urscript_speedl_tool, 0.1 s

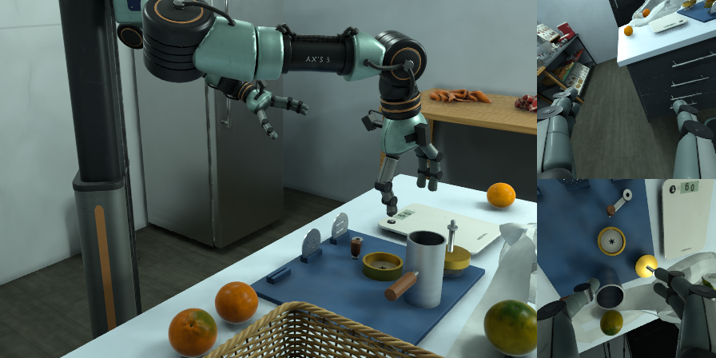R 231 336 892, 19 97 16, 75 -25 62, 75, tips 0 -47 145, 12 46 146, -12 46 146. L 57 396 1670, 76 44 -48, -64 36 -68, 126, tips 0 75 145, 12 -74 147, -12 -74 147. Base. Camera 510, 0 33 95, 100 1 0

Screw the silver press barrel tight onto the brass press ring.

speedl(in_tool([-0.062, -0.009, -0.005, 0.19, 0.03, -1.78]), a=5) # right
rq_move(102) # right
set_thumb([0.000, 0.000, 0.000]) # right
set_index([0.000, 0.000, 0.000]) # right
set_middle([0.000, 0.000, 0.000]) # right
speedl(in_tool([-0.001, -0.002, 0.003, 0.00, 0.00, 0.00]), a=5) # left
rq_move(0) # left
set_thumb([0.000, 0.000, 0.000]) # left
set_index([0.000, 0.000, 0.000]) # left
set_middle([0.000, 0.000, 0.000]) # left
set_base([0.000, 0.000, 0.00])
